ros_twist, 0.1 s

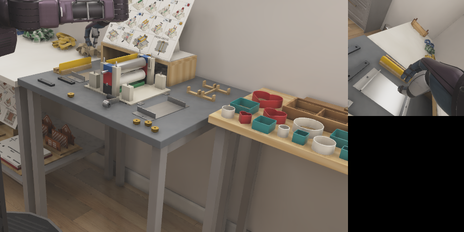R 575 -70 970, -2 1 -100, 31 95 0, 15, tips 13 26 104, 20 54 105, 6 54 105, -8 34 55, -18 33 49. Base. Camera -897 -998 1415, 86 30 -40, 37 -93 8

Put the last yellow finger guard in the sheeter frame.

twist: {linear: {x: 0.049, y: 0.235, z: -0.064}, angular: {x: 0.06, y: -0.03, z: 0.06}}
gripper: {position: 0.015}
thumb: {thumb_x: 0.000, thumb_y: 0.000, thumb_z: 0.000}
index: {index_x: 0.000, index_y: 0.000, index_z: 0.000}
middle: {middle_x: 0.000, middle_y: 0.000, middle_z: 0.000}
ring: {ring_x: 0.000, ring_y: 0.000, ring_z: 0.000}
little: {little_x: 0.000, little_y: 0.000, little_z: 0.000}
cmd_vel: {linear: {x: 0.000, y: 0.000}, angular: {z: 0.00}}
